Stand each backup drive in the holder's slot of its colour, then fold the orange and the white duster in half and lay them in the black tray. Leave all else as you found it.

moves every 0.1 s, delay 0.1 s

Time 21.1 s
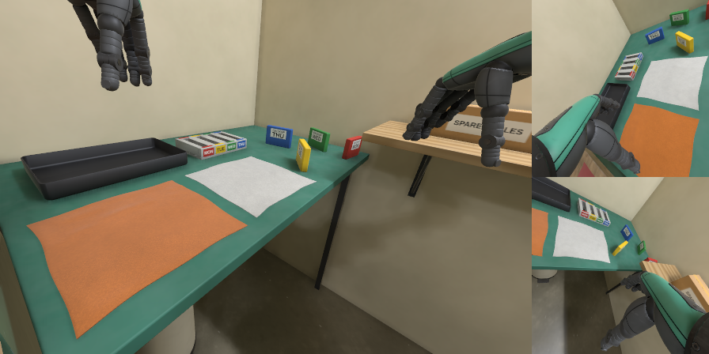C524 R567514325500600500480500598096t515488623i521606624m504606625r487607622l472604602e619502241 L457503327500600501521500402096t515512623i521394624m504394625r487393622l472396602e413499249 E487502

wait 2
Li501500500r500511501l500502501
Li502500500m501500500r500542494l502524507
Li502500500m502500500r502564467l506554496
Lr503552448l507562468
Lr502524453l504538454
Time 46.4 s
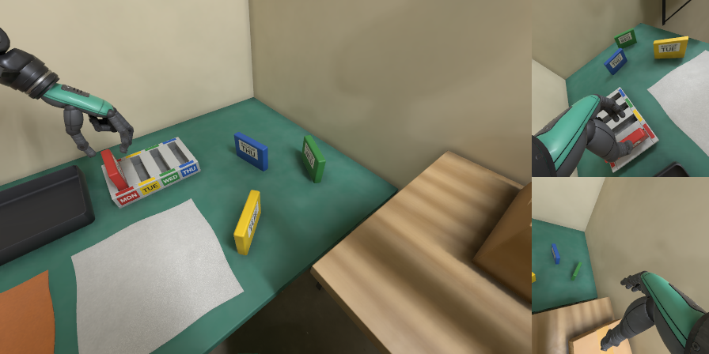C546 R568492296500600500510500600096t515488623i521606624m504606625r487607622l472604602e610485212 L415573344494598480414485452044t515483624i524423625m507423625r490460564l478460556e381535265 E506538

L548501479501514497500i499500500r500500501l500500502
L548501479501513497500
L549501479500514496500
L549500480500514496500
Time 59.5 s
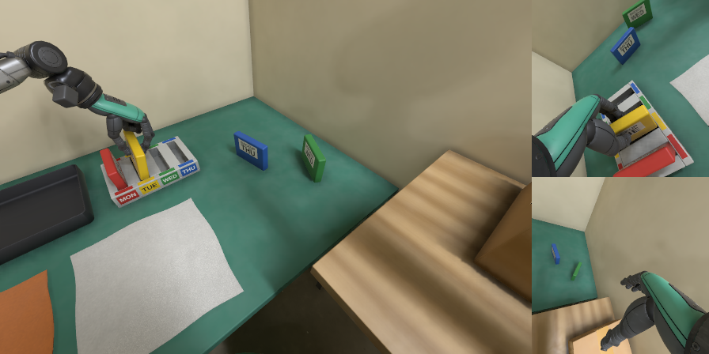C546 R568491296500600500510500600096t515488623i521606624m504606625r487607622l472604602e610485211 L418584358485598491421483441016t517471624i523440625m506440625r490457556l478458551e385536271 E506538

L492506495505500488500
L493509499502500490500
L494511501499500493500
L496512502497500495500
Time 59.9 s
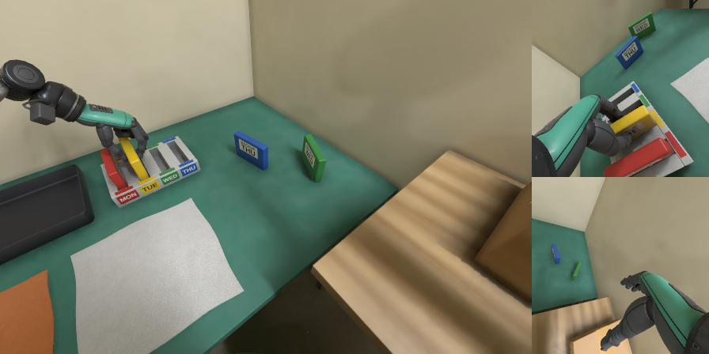C546 R568491296500600500510500600096t515488623i521606624m504606625r487607622l472604602e610485211 L416587357500600496420498441016t517471624i523440625m506440625r490457556l478458551e381537265 E506538

L498512502497500497500
L499507501498500499500
L499502500499500500500t502482495
hold
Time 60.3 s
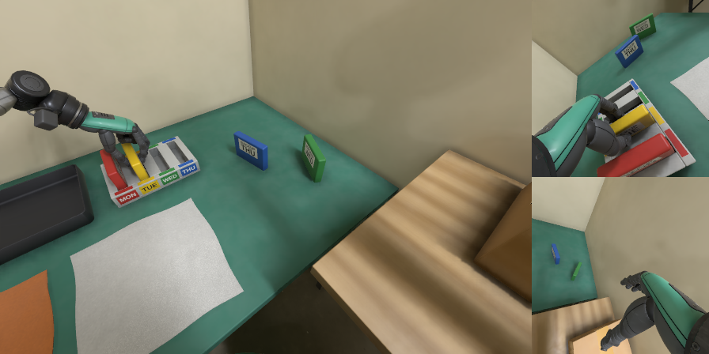C546 R568491296500600500510500600096t515488623i521606624m504606625r487607622l472604602e610485211 L415591357504600492419499441016t517471624i523440625m506440625r490457556l478458551e382539267 E506538

hold
Lt501487497i499507498m500507497
L500499499t500496499i500502499m500502499
L500498500t500501500i500499500m500499500
Lt500501500i500499500m500499500
L501498501t500502500i500498500m500498500
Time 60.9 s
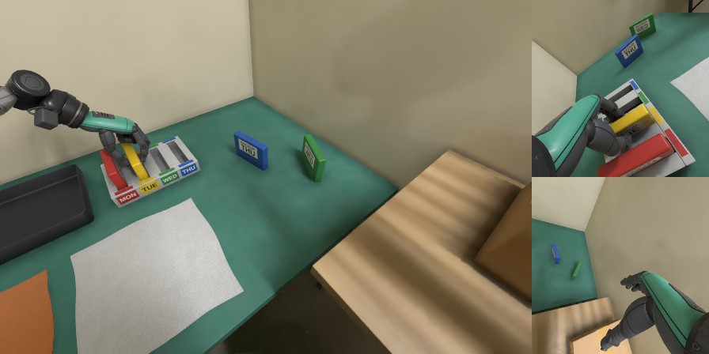C546 R568491296500600500510500600096t515488623i521606624m504606625r487607622l472604602e610485211 L415591358504600492419499441019t517473625i524439626m506439625r490457556l478458551e382539267 E506538

L501496501t500502500i500498500m500498500
L501486500t500505500i500493500m500493500r500501501l500501501
L501474500t499504500r500503503l500500503
L502465500t498502500m500495500r500502506l500501504
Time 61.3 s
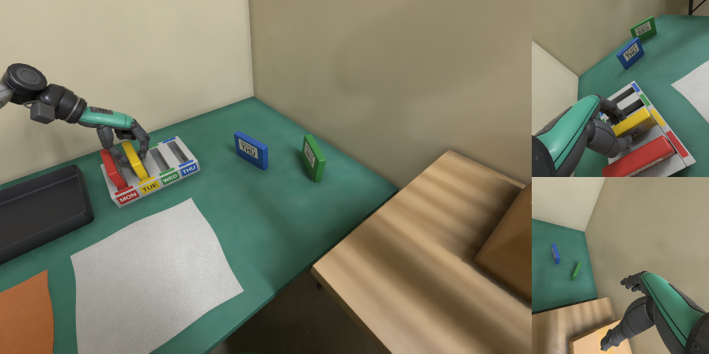C546 R568491296500600500510500600096t515488623i521606624m504606625r487607622l472604602e610485211 L415585358504600492420499441029t517477625i523433626m506433625r490459557l478459552e382538267 E506538

L506463500t498499500r500501504l501503504
L520470501500502500500t499504500i500494500m500493500r500500503l501502505
L535481501500504500500t499507500i500491500m500491500r500500502l500500503e506494510
L546491502501505500500m500493500r500500502l500499503e508496513
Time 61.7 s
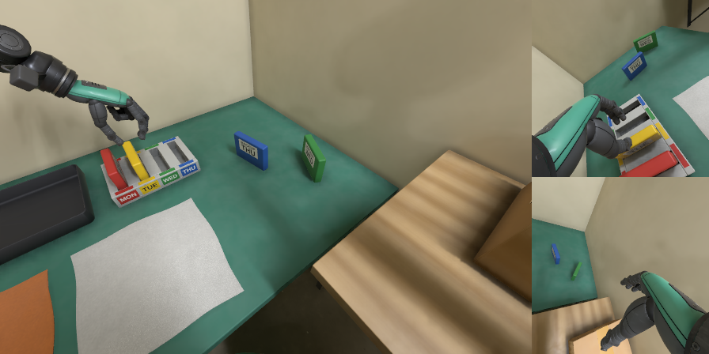C546 R568491296500600500510500600096t515488623i521606624m504606625r487607622l472604602e610485212 L421573358504600493418499442036t515479625i524428626m506428625r490460562l478461557e383536269 E506538

L552498502501506500500r500500502l501500502e510499515
L554501501501506500500r500500502l501500501
L554501501501506500500r500500502l501501501
L554500502502506500500r500500502
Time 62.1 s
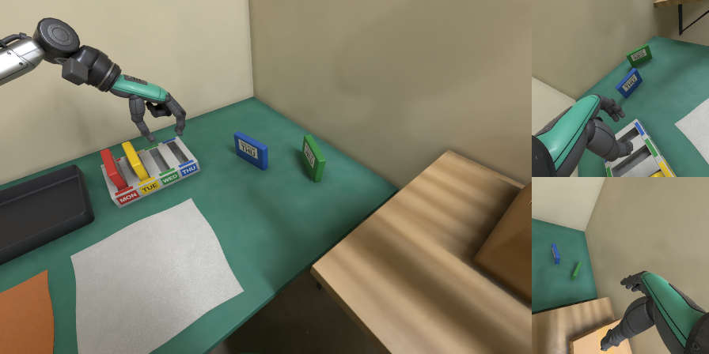C546 R568491296500600500510500600096t515488623i521606624m504606625r487607622l472604602e610485211 L443572359503600493414499449046t515484625i524422626m506423625r490460564l479460559e387535275 E506538

L554501501502506500500
L554501501501505500500e522499523
L554501501501505500500e524497523
L554500502502506500500
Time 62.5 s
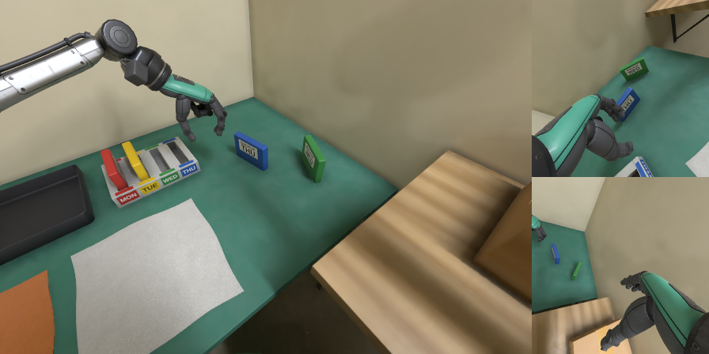C546 R568491296500600500510500600096t515488623i521606624m504606625r487607622l472604602e610485211 L467573360502600495410500457047t515484625i524422626m506423625r490460566l479461560e396536285 E506538

L554501501502506500500
L553500501501505500500
L554500501501506500500
L554500502502506500500e537496519
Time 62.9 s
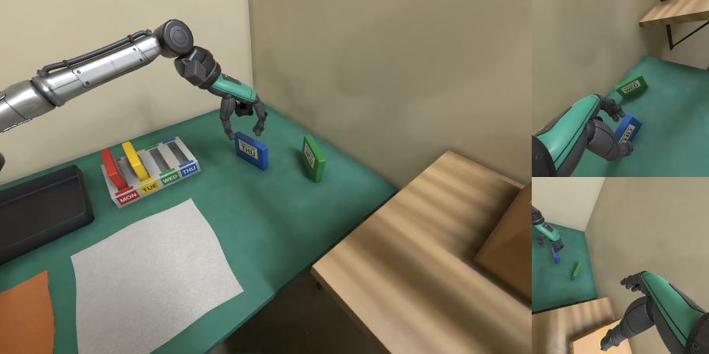C546 R568491296500600500510500600096t515488623i521606624m504606625r487607622l472604602e610485211 L490573361501600496406500465047t515484625i524422626m506423625r490460566l479461560e408536294 E506538

L554501502502506500500
L553500502502505500500
L553502501502505500500
L552503501502505500500
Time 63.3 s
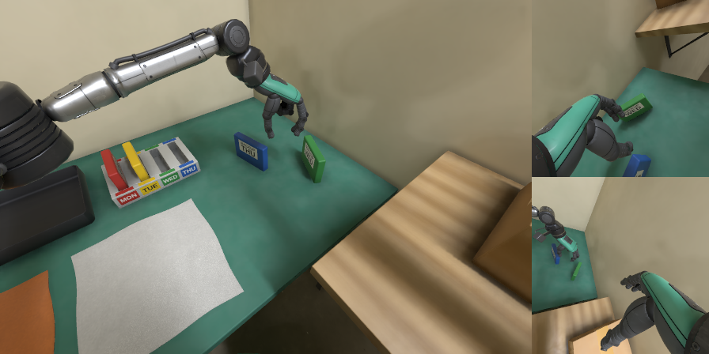C546 R568492296500600500510500600096t515488623i521606624m504606625r487607622l472604602e610485211 L514574362500600498404500473047t515484625i524422626m506423625r490460566l479461560e426535302 E506538

L548505501501505500500e545498506
L533510501501504500500
L517514500
L505511500
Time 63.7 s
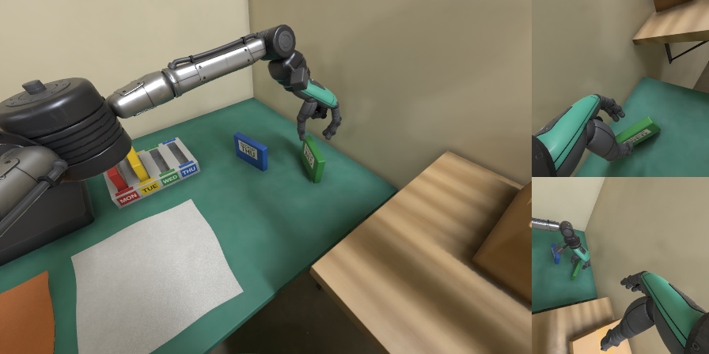C546 R568492296500600500510500600096t515488623i521606624m504606625r487607622l472604602e610485211 L531578362500600499402499480047t515484625i524422626m506423625r490460566l479461560e444535305 E506538

hold
hold
hold
L500507500t500496500i500503500m500503500
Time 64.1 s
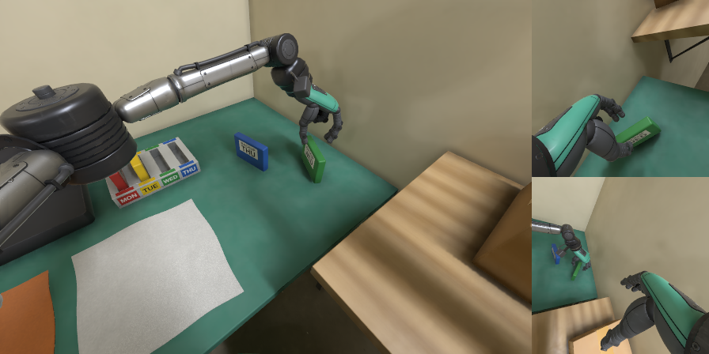C546 R568492296500600500510500600096t515488623i521606624m504606625r487607622l472604602e610485212 L532580362500600500402500480047t515484625i524422626m506423625r490460566l479461560e445537305 E506538

L499514501t500494500i500506500m500505500
L499518502t500494500m500505500
L499519502t500494500i500506500m500505500
L499518501t500495500i500506500m500505500
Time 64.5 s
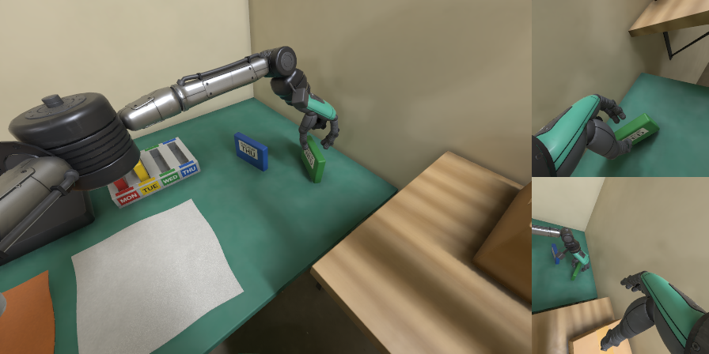C546 R568492296500600500510500600096t515488623i521606624m504606625r487607622l472604602e610485211 L532586363500600500402500480036t515479625i524428626m506428625r490460566l479461560e445539305 E506538

L499515501t500495500i500506500m500505500
L500508501501501500500t500494500i500506500m500505500
Lt500494500i500506500m500505500
L500499500500500500500t500494500i500506500m500505500
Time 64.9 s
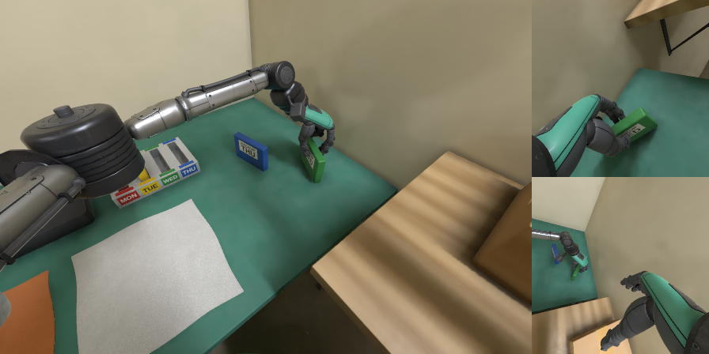C546 R568492296500600500510500600096t515488623i521606624m504606625r487607622l472604602e610485211 L531591363500600500402500480023t515472625i524435626m506434625r490460566l479461560e446543305 E506538

Li500506500m500505500
Lt500499499i500502499m500505500
Lt500493498i499504498m500502499
Lt501486496i499507498m500503498r500499498l500500498
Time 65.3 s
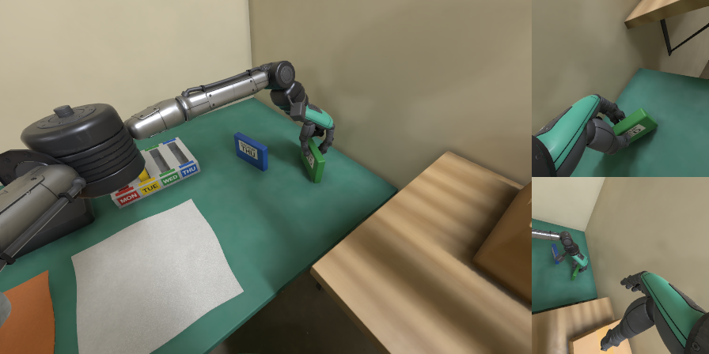C546 R568492296500600500510500600096t515488623i521606624m504606625r487607622l472604602e610485211 L531591363500600500402500480018t515472625i524438626m506438626r490460566l479461560e446543305 E506538

Lt502479494i499509498m500506497r500500497l501500497
Lt502480494i499510497m500507497
Li498511497m499508497r500500497l501500497
L500498499i498511496m499508496r500500497
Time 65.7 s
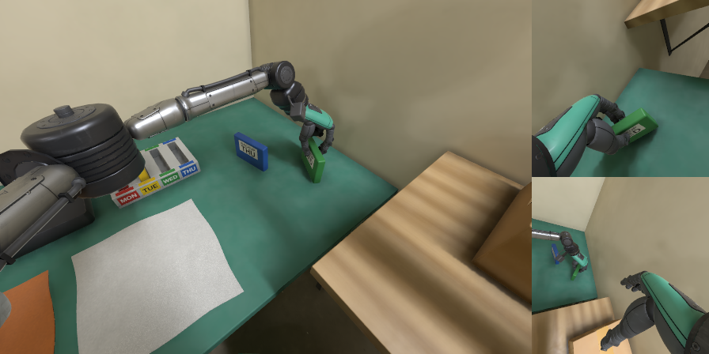C546 R568492296500600500510500600096t515488623i521606624m504606625r487607622l472604602e610485211 L531591363500600500402500480016t515469625i524438626m507438625r490460563l479461557e446543305 E506538

L500490499l500500497
L500480500r500500497
L500468500e499482502
L499458500r500499497l500499498
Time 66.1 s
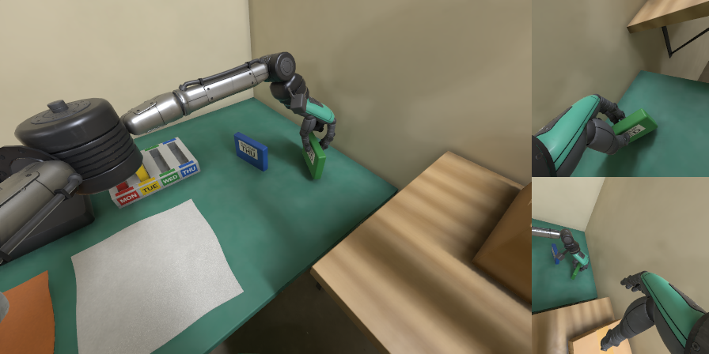C546 R568492296500600500510500600096t515488623i521606624m504606625r487607622l472604602e610485211 L531586363500600500402500480016t514469625i524439626m506438625r490460560l479461554e446541305 E506538

L497454500
L492456500500499501500
L478466500500497502500r500499499l500499499
L463477501500495503500
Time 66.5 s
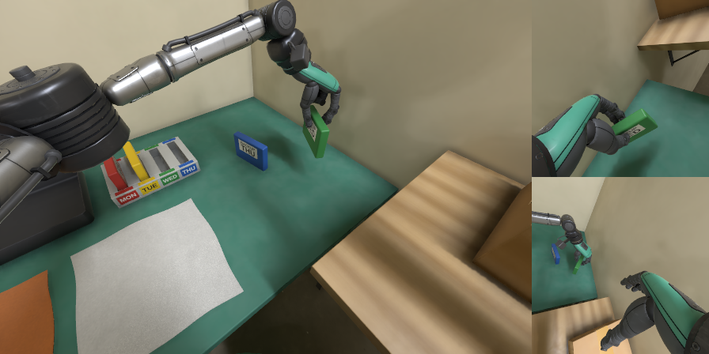C546 R568491296500600500510500600096t515488623i521606624m504606625r487607622l472604602e610485211 L529567363499600500402499479016t514469625i524439626m506438625r490459557l479460552e445532305 E506538

L452488502500494503500e462491495
L448494501500494504500t503480494r499499499l500499499e460493492
L447497501500494504500e462497491
L447499501499494504500e464498489
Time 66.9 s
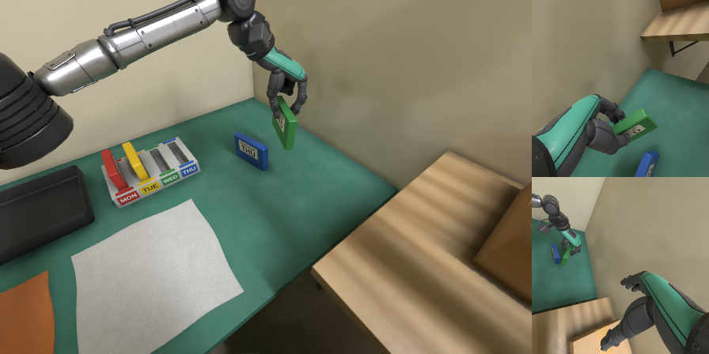C546 R568492296500600500510500600096t515488623i521606624m504606625r487607622l472604602e610485211 L508563364494600501405495470016t515469625i524439626m506438625r490458556l478459551e430528303 E506538

L447499501499493504500
L448497501500493505500
L448497501500494505500
L448497501500494504500
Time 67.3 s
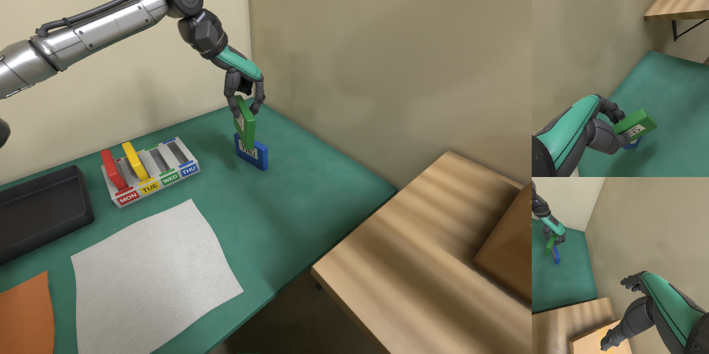C546 R568492296500600500510500600096t515488623i521606624m504606625r487607622l472604602e610485211 L485562364488599499409489461016t515469625i524439626m506438625r490458556l478458551e414528298 E506538

L447498502500494504500e474497484
L447498502500494504500e476496483
L447498502500493504500e478498483
L448498501500493505500e480499483
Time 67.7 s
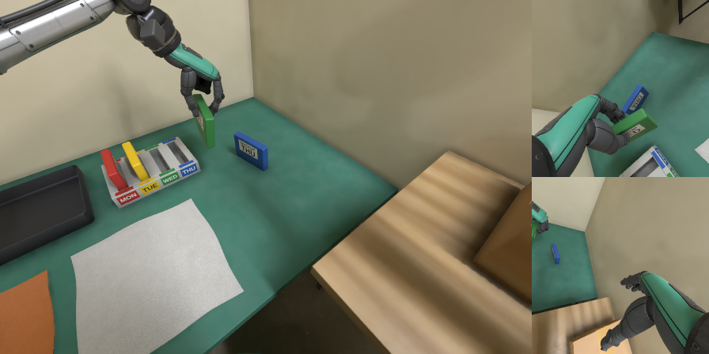C546 R568492296500600500510500600096t515488623i521606624m504606625r487607622l472604602e610485211 L462562365483599498413484453016t515469625i524439626m506438625r490458556l478458551e403528291 E506538

L448499501499494505500e483501485
L449499501499494504500e485500486
L453504502500494504500e486501486
L460510501500495503500
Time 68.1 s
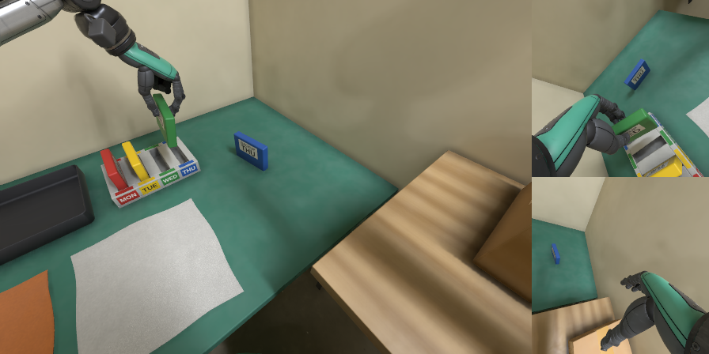C546 R568491296500600500510500600096t515488623i521606624m504606625r487607622l472604602e610485211 L439562365478597496420479444016t515469625i524439626m506438625r490458556l478458551e395528284 E506538

L475520500500497502500
L490526500
L498527500500500501500
L500521500
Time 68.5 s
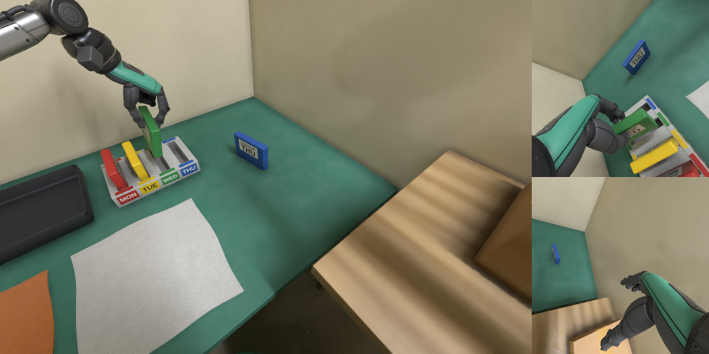C546 R568491296500600500510500600096t515488623i521606624m504606625r487607622l472604602e610485211 L430571366475597495422477441016t515469625i524439626m506438625r490458556l478458551e391530280 E506538

L500511499
L500503499
hold
hold
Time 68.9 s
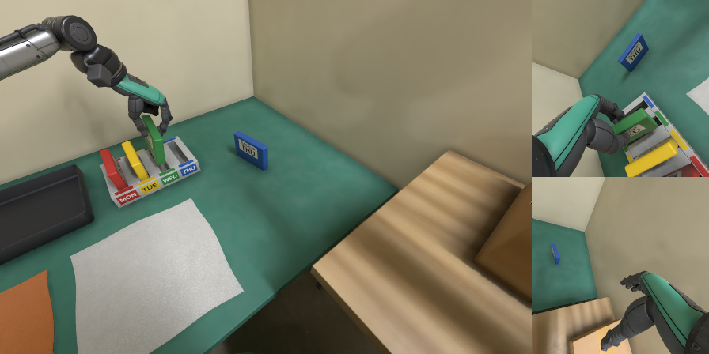C546 R568491296500600500510500600096t515488623i521606624m504606625r487607622l472604602e610485211 L429576366475597495422477441016t515469625i524439626m506438625r490458556l478458551e391532279 E506538

L501504501499498500500
L501509502497496500500
L500509501t504481493m500508497r500499500
L500505500
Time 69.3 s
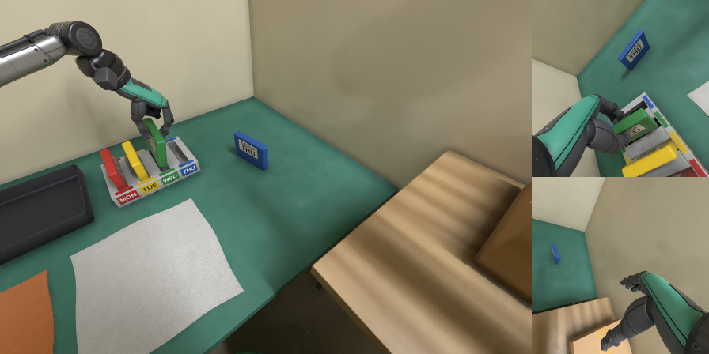C546 R568491296500600500510500600096t515488623i521606624m504606625r487607622l472604602e610485211 L430578366475596492424475439016t515469625i524439626m506438625r490458556l478458551e391532280 E506538

L502502499
L503501498500500499500
L502501498501500498500
L501501498502500497500
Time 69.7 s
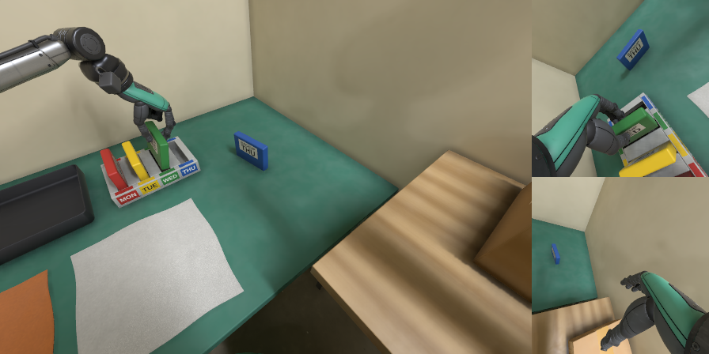C546 R568491296500600500510500600096t515488623i521606624m504606625r487607622l472604602e610485211 L430580366476597492424476439016t516469624i524438626m507438625r490457556l478458551e391533280 E506538

L498501496504500495500
L494502494506500492500
L492504494507500489500
L491506495506500488500
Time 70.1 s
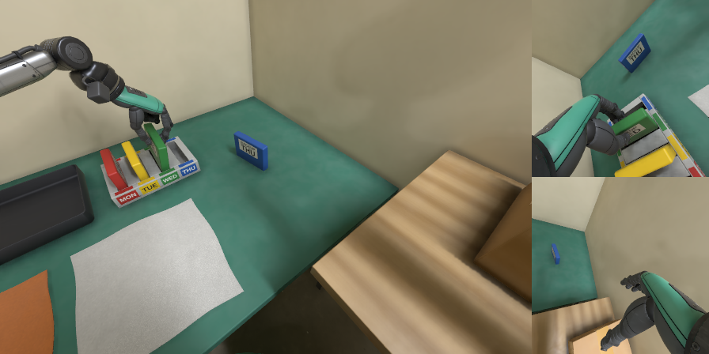C546 R568491296500600500510500600096t515488623i521606624m504606625r487607622l472604602e610485211 L429581364485599499423487438016t515469624i524438626m507438625r490457556l478458551e388535276 E506538

L492509498502499490500
L494510501498499492500
L496512503497500495500
L498512502497500497500e503501504
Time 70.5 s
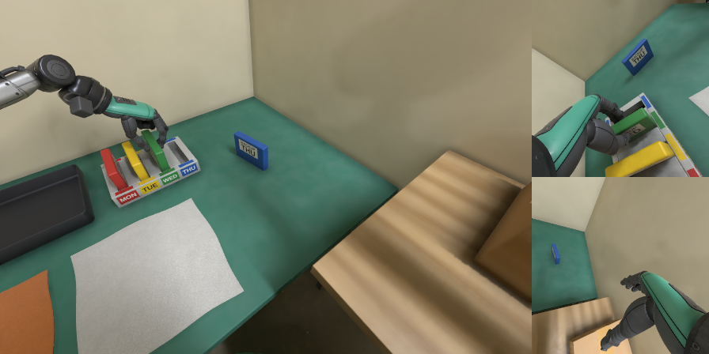C546 R568491296500600500510500600096t515488623i521606624m504606625r487607622l472604602e610485211 L426586364499600500422499437016t515469624i524438626m507438625r490457556l478458551e384537271 E506538

L500507501498500498500e502499502
L500501500
hold
hold
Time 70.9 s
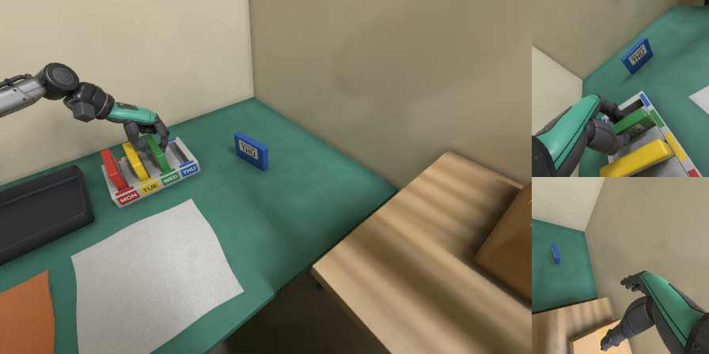C546 R568492296500600500510500600096t515488623i521606624m504606625r487607622l472604602e610485212 L426589365501600498422500438016t515469624i524439626m507438625r490457556l478458551e385538272 E506538

Lt503486496i498509497m499506498
L500499500t501495499i499503499m500502499
L500498500t500501500i500499500m500499500
L501498500t500501500i500498500m500498500
L502498501t500501500i500498500m500498500
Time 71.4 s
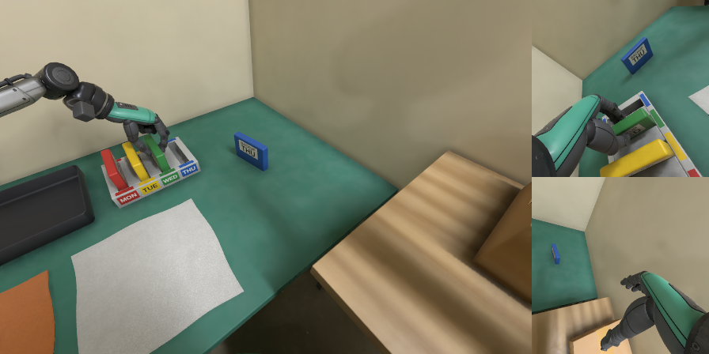C546 R568492296500600500510500600096t515488623i521606624m504606625r487607622l472604602e610485211 L426589365501600498422499438018t515471625i524438626m507437625r490457556l478458551e385538272 E506538

L502496501t500502500i500498500m500498500
L501486500t500505500i500493500m500495500r500501501l500501501
L501474500t500502499i500497500m500499500r500502503
L506467500t500505500i500493500m500494500r500503503l501503503
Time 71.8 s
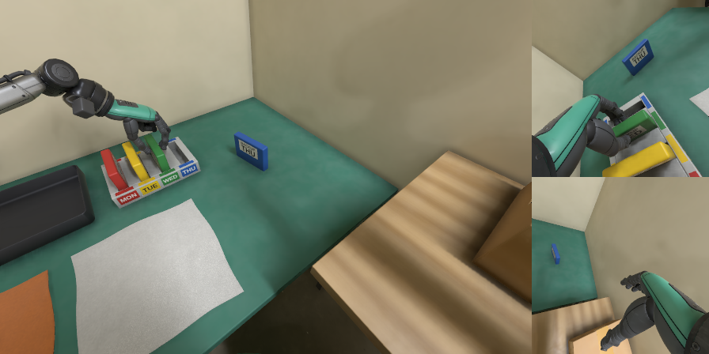C546 R568491296500600500510500600096t515488623i521606624m504606625r487607622l472604602e610485211 L427586365501600498422500438025t515474625i524434626m506434625r490457556l478459551e385537272 E506538

L515466501500499501500t500509500i500491500m500490500r500501506l501501505
L531478503500497501500l501501504
L546490504500496500500r500500503e510494514
L553498505500496500500t500502500r500500502l500500502
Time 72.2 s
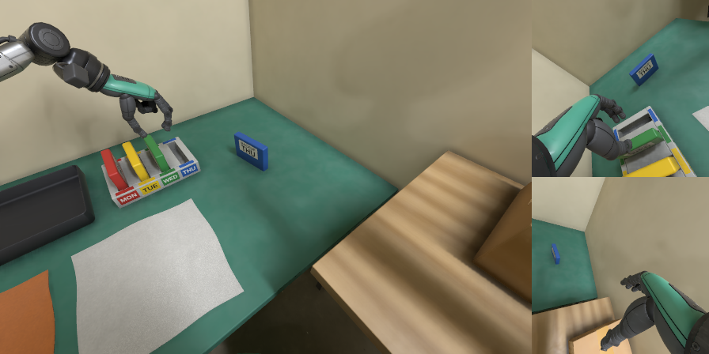C546 R568491296500600500510500600096t515488623i521606624m504606625r487607622l472604602e610485212 L434573366500600498423499436043t515482625i524425626m506425625r490460562l479461556e387534275 E506538

L554501505501496500500r500500502
L555502504501496500500r500500502l500500502
L554501504501496500500r500500502
L554501504501495500500l501500502e524495522
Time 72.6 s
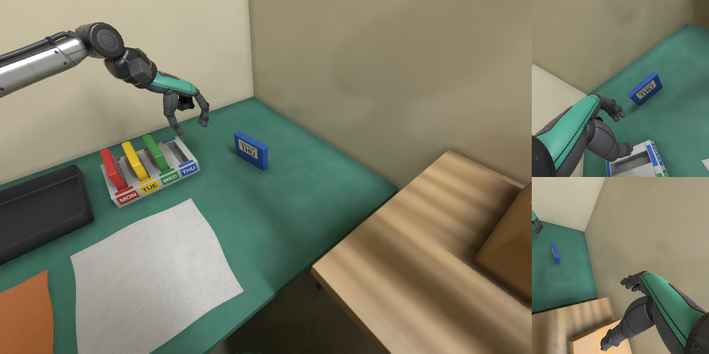C546 R568491296500600500510500600096t515488623i521606624m504606625r487607622l472604602e610485211 L457573368500600499427499431046t515484625i524423626m506423625r490460565l478461558e394533283 E506538

L554502504501495500500e527494522
L553503504501496500500e529495522
L549506504501496500500
L534511503
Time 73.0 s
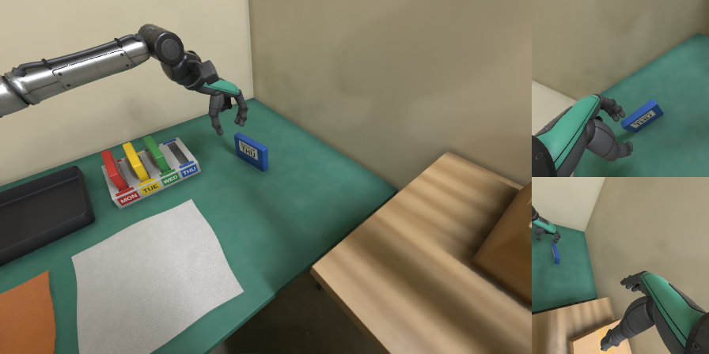C546 R568492296500600500510500600096t515488623i521606624m504606625r487607622l472604602e610485212 L480574370500600500432500427046t515484625i524423626m506423625r490460566l479461560e405531293 E506538

L517513502
L505510500500499500500
hold
L500500499
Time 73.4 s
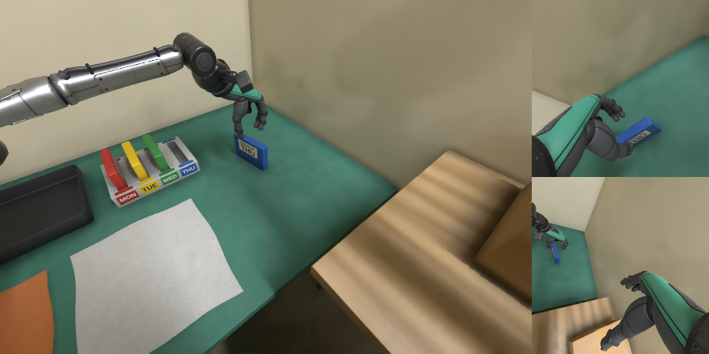C546 R568491296500600500510500600096t515488623i521606624m504606625r487607622l472604602e610485211 L490579371500600500434500425046t515484625i524423626m506423625r490460566l479461560e411532296 E506538

hold
hold
hold
L499500500
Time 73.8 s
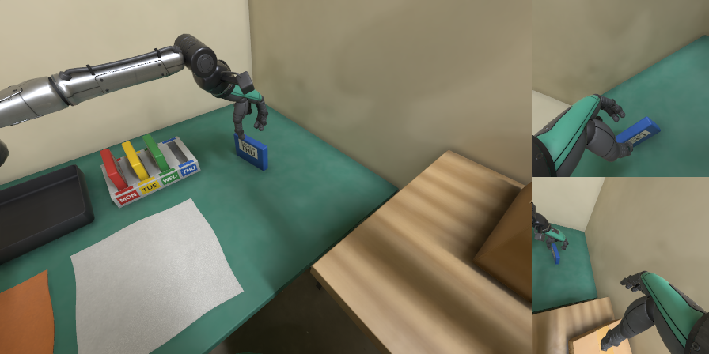C546 R568491296500600500510500600096t515488623i521606624m504606625r487607622l472604602e610485211 L490579371500600500434500425046t515484625i524423626m506423625r490460566l479461560e411532296 E506538

hold
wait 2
L499507501t500494500i500506500m500505500
L499515501
L499519501t500494500i500507500m500505500
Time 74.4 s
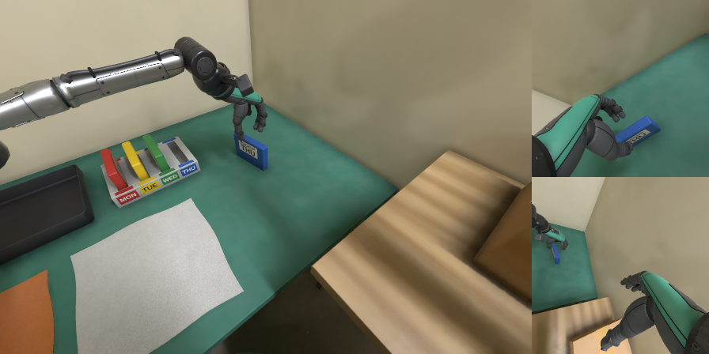C546 R568491296500600500510500600096t515488623i521606624m504606625r487607622l472604602e610485211 L490582371500600500434500425039t515480625i524427626m506426625r490460566l479461560e411534296 E506538

L499519501t500495500i500507500m500505500
L499518500t500495500i500507500m500505500
L499515500t500495500i500507500m500505500
L499509500t500494500i500507500m500505500
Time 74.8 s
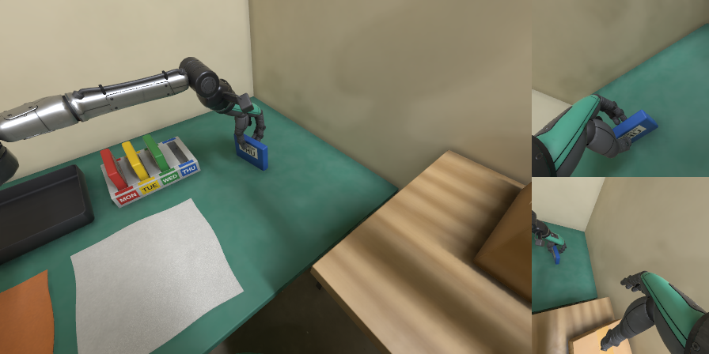C546 R568491296500600500510500600096t515488623i521606624m504606625r487607622l472604602e610485211 L489589371500600500434500425027t515475625i524434626m506431625r490460566l479461560e411536296 E506538

Lt500494499i500507499m500505500
Lt500494499i499502499m500505500
Lt500499499m500505500
Lm500505500
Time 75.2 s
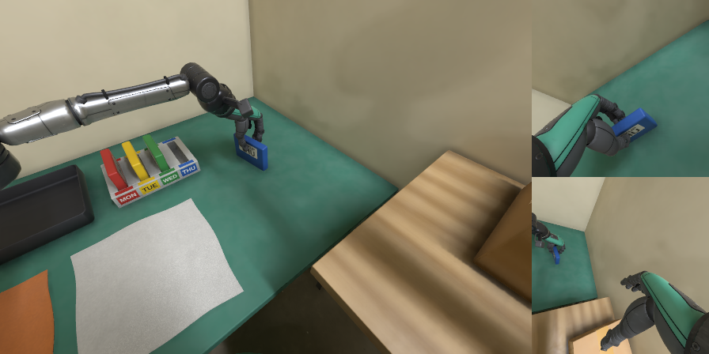C546 R568491296500600500510500600096t515488623i521606624m504606625r487607622l472604602e610485211 L489591371500600500434500425019t515471625i524438626m506437625r490460566l479461560e411538296 E506538

Lt501496499i500505499m500502499
Lt501488497i499507498m500503498r500500498l500500498
Lt502481495i499509498m499505497r500500497
Lt502481494m499507497l501500497
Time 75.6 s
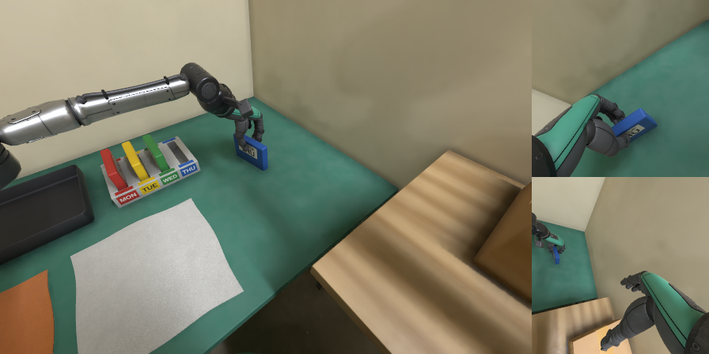C546 R568491296500600500510500600096t515488623i521606624m504606625r487607622l472604602e610485211 L489591371500600500434500425017t515471624i524439625m507439625r490460565l479461559e411538296 E506538

L500499500i499510497r500500497l501499497
L500498500t501483495r500500497
L500491500t501484495l500500498
L500481500r500500497l500500498e500490500
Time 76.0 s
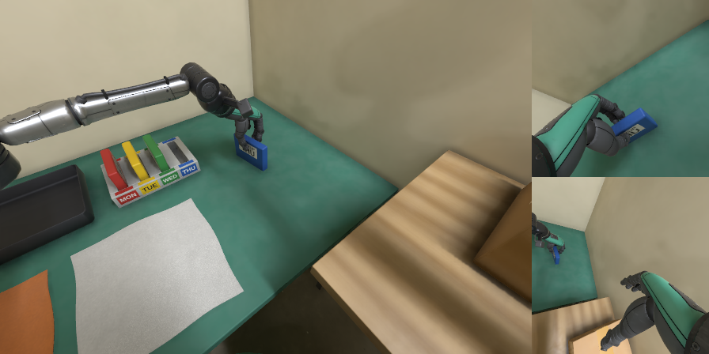C546 R568491296500600500510500600096t515488623i521606624m504606625r487607622l472604602e610485211 L489590371500600500434500425016t515470624i525439626m506438625r490460561l479460555e411538296 E506538

L500469500e500485500
L500460499r500499497l500499498e500484500
L499457499e500484500
L495458500e499485499
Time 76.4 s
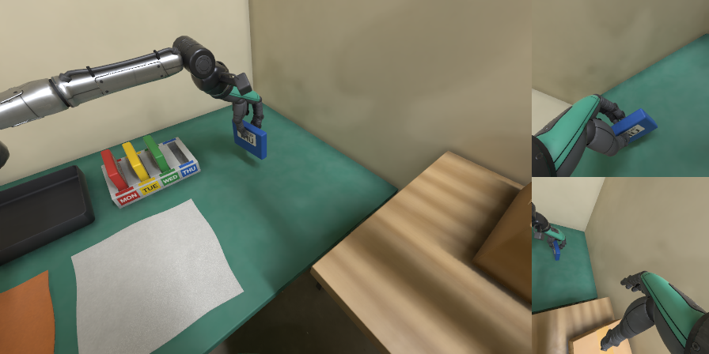C546 R568492296500600500510500600096t515488623i521606624m504606625r487607622l472604602e610485211 L489577371500600500434500425016t514470624i525439626m506438625r490459558l479460553e411533296 E506538

L483464501499502502500r500499498l500499498e496486497
L470472502498504505500
L459482503498506506500
L453492502498506507500r499499499
